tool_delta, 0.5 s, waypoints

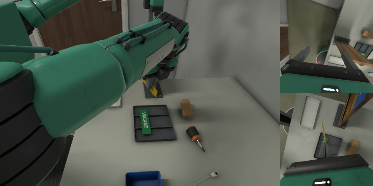R 38 324 458, -16 95 28, 86 0 51, 1. L 62 223 763, 0 100 0, 16 0 -99, 110. Camera 473, 1 62 78, 100 -1 0

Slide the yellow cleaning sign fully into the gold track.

R509515498482503548499 L500500500500500500500
